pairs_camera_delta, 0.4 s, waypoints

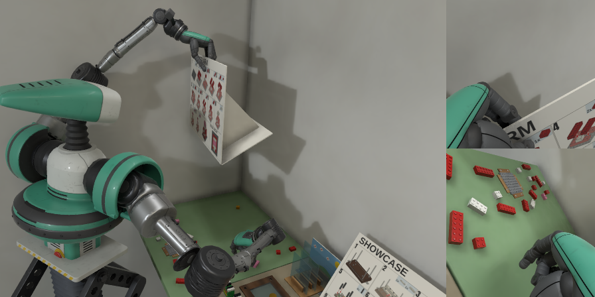R 71 385 1239, 4 82 57, -77 -34 54, 35, tips 15 13 124, 14 81 125, 7 44 73, -10 40 63, -22 40 58. L -52 -274 1192, 25 97 9, -96 26 -13, 0, tips 15 -35 124, 21 -48 125, 5 -46 123, -12 -45 121, -28 -49 109. Base. Camera 878, 3 -92 -38

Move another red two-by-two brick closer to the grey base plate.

R: position x=+72 y=-16 z=+46 rotation rx=-4.5 ry=+21.2 rz=+14.2 grip=-1 thumb thumb_x=+0 thumb_y=+0 thumb_z=+0 index index_x=+0 index_y=+0 index_z=+0 middle middle_x=+0 middle_y=+0 middle_z=+0 ring ring_x=+0 ring_y=+0 ring_z=+3 little little_x=+1 little_y=+0 little_z=+1 | L: position x=-1 y=-1 z=+0 rotation rx=+0.0 ry=+0.0 rz=-0.1 thumb thumb_x=+3 thumb_y=-28 thumb_z=-12 index index_x=-3 index_y=+23 index_z=-13 middle middle_x=+0 middle_y=+11 middle_z=-8 ring ring_x=+1 ring_y=+2 ring_z=-1 little little_x=+0 little_y=+0 little_z=+0 | base forward=+0 left=+0 turn_left=+0.0
